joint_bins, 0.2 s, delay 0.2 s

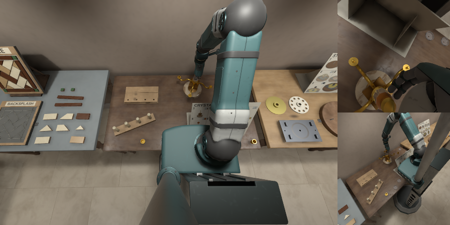R joints 1 42 103 34 -169, 577 -27 266, 59 -12 -80, -78 16 -60, 44, tips 15 17 124, 24 77 125, 6 76 125. Torso joints 823. Base. Head 0 69. Camera -4 173 988, 36 0 -93, 0 -100 0

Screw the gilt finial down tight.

128 128 128 128 128 92 128 128 128 128 128 128 128 128 128 128 128 128 128 128 128
